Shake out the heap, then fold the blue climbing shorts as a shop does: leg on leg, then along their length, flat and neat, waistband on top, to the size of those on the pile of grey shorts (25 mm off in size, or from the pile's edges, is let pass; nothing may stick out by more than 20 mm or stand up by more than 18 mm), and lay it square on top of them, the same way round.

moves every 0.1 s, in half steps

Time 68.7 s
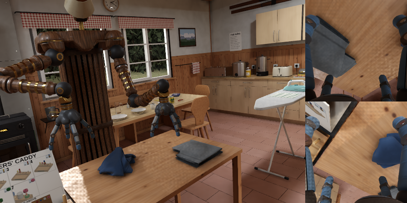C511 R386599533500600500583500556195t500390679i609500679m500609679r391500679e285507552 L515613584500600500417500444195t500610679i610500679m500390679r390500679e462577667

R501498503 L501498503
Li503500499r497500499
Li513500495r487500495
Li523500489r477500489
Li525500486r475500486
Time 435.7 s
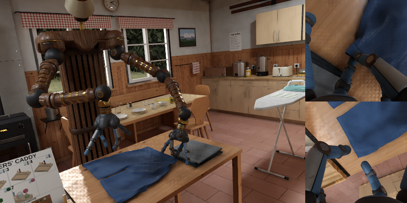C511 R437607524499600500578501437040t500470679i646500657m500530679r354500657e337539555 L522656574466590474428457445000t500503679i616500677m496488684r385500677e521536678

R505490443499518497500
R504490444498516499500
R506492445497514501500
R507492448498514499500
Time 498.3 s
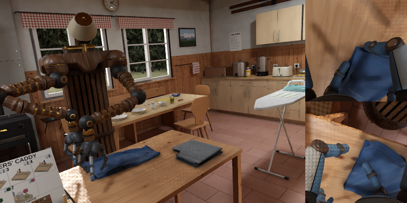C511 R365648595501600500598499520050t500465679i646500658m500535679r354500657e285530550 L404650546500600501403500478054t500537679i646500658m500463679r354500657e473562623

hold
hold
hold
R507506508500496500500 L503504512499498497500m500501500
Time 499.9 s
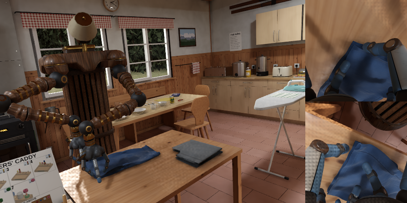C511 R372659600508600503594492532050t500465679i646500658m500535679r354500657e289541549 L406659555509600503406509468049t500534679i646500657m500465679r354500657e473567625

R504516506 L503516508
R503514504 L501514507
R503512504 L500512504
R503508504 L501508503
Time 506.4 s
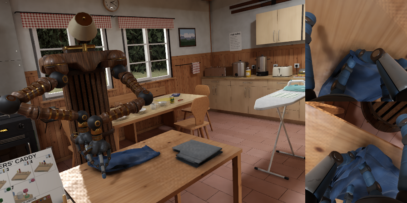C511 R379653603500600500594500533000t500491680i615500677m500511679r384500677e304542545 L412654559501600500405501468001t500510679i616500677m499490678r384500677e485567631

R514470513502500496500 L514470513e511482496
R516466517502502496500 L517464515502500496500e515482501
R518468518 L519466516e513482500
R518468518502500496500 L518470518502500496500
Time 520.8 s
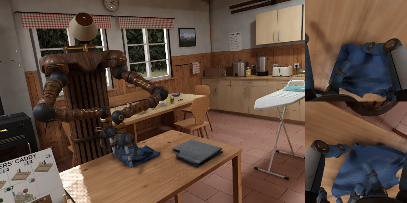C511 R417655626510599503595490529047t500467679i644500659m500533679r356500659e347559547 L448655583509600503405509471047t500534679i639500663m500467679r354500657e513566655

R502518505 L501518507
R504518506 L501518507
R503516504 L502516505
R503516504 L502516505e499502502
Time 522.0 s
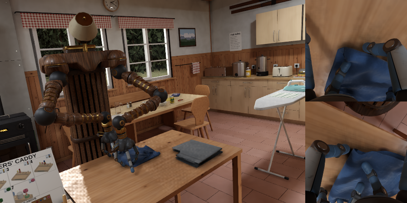C511 R418663627510599503595489529047t500467679i644500659m500533678r356500659e347564549 L449663585510599503405510471047t500534679i637500665m500467679r354500657e511570656

R499504502 L499502502
hold
Lm500499500
Rm500501501
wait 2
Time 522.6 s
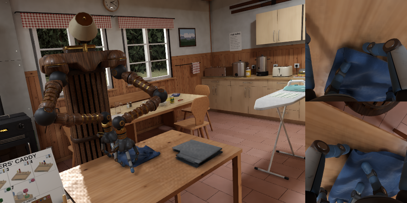C511 R418664627510599503595489529046t500467679i644500659m500533678r356500659e347564549 L448664585510599503405510471047t500534679i637500665m500467678r354500657e511570656

R501502503501500498500t500505500i502500498m500496501r498500498 L502502501500500496500t500495500i509500492m500504501
R503502504503500495500 L504502502501500494500
R505502504501500494500t500505500m500496500 L505502504503500495500t500495500m500504501
R505502503501500494500t500505500m500495500 L505502504502500496500t500495500m500505500
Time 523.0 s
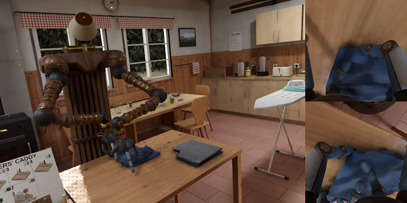C511 R419664627514599504595485529036t500472679i643500660m500528679r357500660e345565549 L449664585514599504405514471037t500528679i641500662m500471679r354500657e510569655

R505502503t500505500m500495500 L505502503502500496500t500495500m500505500
R505502503502500496500t500504500 L507502503500500496500t500495500m500505500
R507502503502500496500t500505500m500495500 L507502503500500496500t500495500m500505500
R506502505501500494500t500505500m500495500e496500498 L505500504502500496500t500495500m501505500
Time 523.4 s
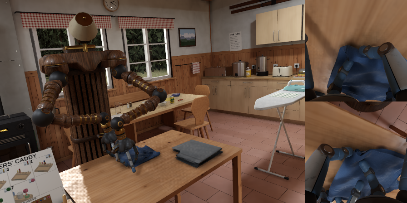C511 R420664628517598505594482529025t500478679i643500660m500523679r357500660e343565549 L451664585517598505406518472025t500522679i641500662m499477679r354500657e510569654

R506502505501500494500m500495500e492502498 L505500504503500495500t500495500m501505500
R505502503503500495500t500504500m500495500e487504500 L505502503503500495500t500495500m500505500
R505502503503500493500t500505500m500495500e484504501 L505502503501500494500t500494500m500505500
R505502503502502492500m500495500 L507502503502500492500t500494500m500506500
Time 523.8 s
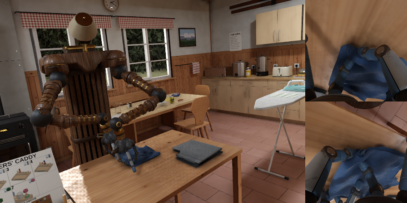C511 R421664628522597507593477528017t500482679i643500660m500519680r357500660e341566549 L452664586521598506407522472017t500517680i641500662m500481680r354500657e509568652

R505502504501500494500t500505500m500494500 L509502504503500493500t500499499m500506499e493492488
R506504505503500495500t500500499m500493499 L509502504503500495500m500505499e495492491
R509504504t500507497m500489495r498500498 L507504503t500485492i503500498m500520489r502500502e497498496
R507504503t500519489i499500500m500472482r501500501 L506504505t500473484i499500501m500534476r505500505
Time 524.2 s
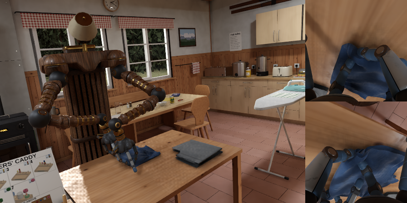C511 R423664628525597508593474528011t500484679i643500660m500515679r357500660e339566549 L453664586524597507407525472007t500514678i642500661m499487678r355500658e508567650

R505504504t500531480i496500503m500459467r504500504 L506502505t500465476i495500504m500543463r509500508
Rt500531477i493500506m500458464r508500506 Lt500470478i491500507m501540466r509500507
Rt500529478i494500505m500461466r509500507 Lt500471479i491500507r508500506
Rt500528479i495500503r508500506 Li492500506r508500506
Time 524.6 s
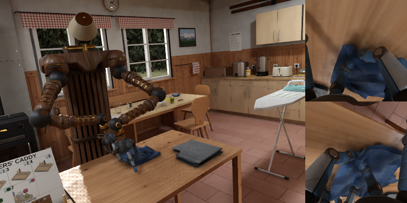C511 R423664628525597508593474527002t500489677i634500668m501510677r365500667e339567549 L453664586524597507407525472003t500511677i634500667m499488677r365500666e508567651

Ri495500503r508500505 Li493500505r508500505
Ri497500502r506500504 Li496500502r508500505
Rr505500503 Li498500501r506500504
R501500503r507500504 L501500503r507500504
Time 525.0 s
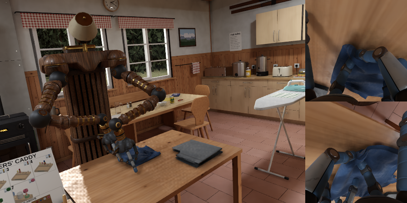C511 R423664628525597508593474527002t500489677i626500673m501510677r372500671e339567549 L453664586524597507407525472003t500511677i629500671m499488677r373500672e508567651

R501490503499500502500i503500498r505500503 L501492503499500502500i495500503
R500480504498500504500r505500502 L502482501498500504500r503500502
R500472504497500507500r503500502 L504472502497500505500r503500501
R503466504496500509500r503500501 L503464504497500507500i497500501e520486514
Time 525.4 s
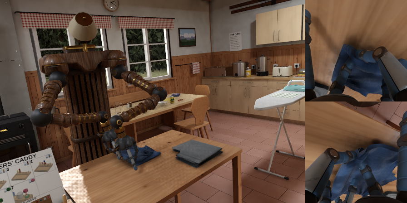C511 R423659628521598506594478528002t500489677i626500673m501510677r378500675e342565549 L454659586521597506407522472003t500511677i624500674m499488677r378500675e510566652

R503460504498500510500r504500502 L503458504497500512500i498500501r501500500e525484518
R503456504497500512500r502500501 L504456502496500514500i498500501r503500501e525486523
R503454504496498514500r503500501 L504454502496500514500i496500502r504500502e524488525
R503454504496498514500 L504454502497500512500i497500501e522488524
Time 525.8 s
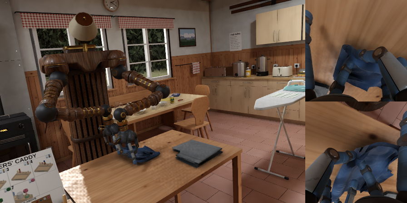C511 R424650629512599504595487529002t500489677i626500673m501510676r382500676e350559547 L454650586512599503405512472003t500511677i621500675m499488677r382500676e516562658

R500464504498500510500 L501462503498500510500r503500501e515492516
R501474503497500505500r502500501 L499474502i498500501e509494509
R499486502498500504500 L497486501499500502500i497500501e502498501
Rm499461467 Le500498500
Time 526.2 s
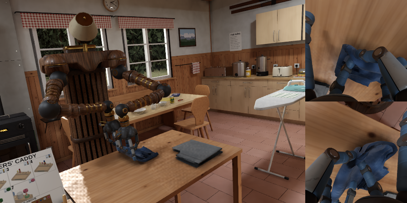C511 R424645629508600502595491529002t500488677i626500673m501510676r384500677e355555547 L454645586508600502404508472003t500511677i617500677m499488677r384500677e519561660

hold
Li499500500
hold
hold
R505478504 L506478505501500503500
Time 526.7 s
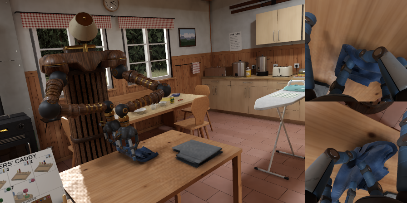C511 R424645629508600503595492529002t500488677i626500673m501510676r385500677e355555547 L454645587508600502404508472003t500511677i615500677m499488677r384500677e519561660

R510456507499500502500 L514456509
R514446509498500504500 L516446508499500502500
R514448509498500504500e528468498 L514448507498500504500e517474510
R511450505498500504500e525466499 L514448504e519472511
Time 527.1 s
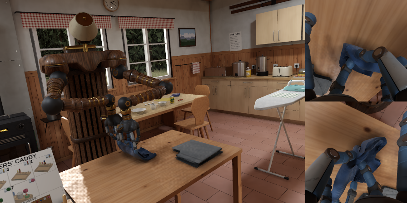C511 R427633630506600502596494529002t500488677i626500673m501510676r385500677e361549547 L458634588505600501404506471003t500511677i615500677m499488677r384500677e523556664

R509450504500500504500e521468499 L513446502501498503500e513476506
R507448503 L509448500501498503500e511478505
R505448503499500502500 L506448496500500504500e508476502
R505446498498500504500 L505444494
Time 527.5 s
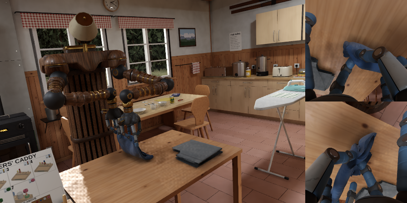C511 R429622630504600501596496529002t500488677i626500673m500510676r385500677e365542547 L460622587503600501404503471003t500511677i615500677m499488677r384500677e526551665

R506446496 L505444494499500502500
R505444494501500503500 L504442491499502502500
R505442494 L505440489e502468490
R506444492499502502500 L506442487e502468490
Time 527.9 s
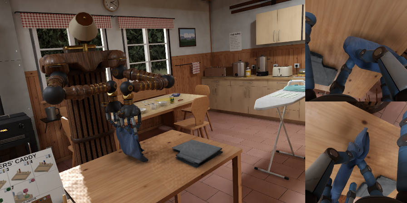C511 R431610628502600501596497528002t500488677i626500673m501510676r385500677e366535546 L461610585501600501404502472003t500511677i615500677m499489677r384500677e527545665

R507448490498502504500 L506446487499500502500e502472492
R508454488 L507452486
R511460485499502502500 L509458482499502502500
R509466482 L508464479
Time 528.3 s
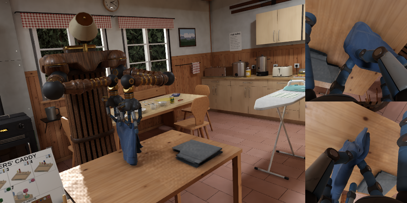C511 R433600625500600500596499527002t500488677i626500673m501510676r385500677e366528545 L463600582500600500404500473003t500511677i615500677m499489677r384500677e527540663

R508470477499502502500 L508470475500502500500
R507474472e483482494 L504472469500504500500
R507476466500502500500e476482491 L503472461
R507476461500504500500e471484491 L503476457500502500500e482486467
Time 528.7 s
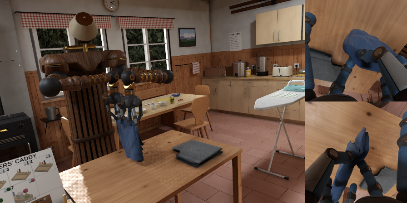C511 R435595618500600500597500525002t500488677i626500673m501510676r385500677e363524544 L465595574499600501403500475003t500511677i615500677m499489677r384500677e525536659

R505478461500504500500e470490493 L501480456500502500500e481482466
R504480458e469490490 L500476453498502499500
R502486459500502500500e469498490 L497484454498504499500
R500488458e469498494 L497488454
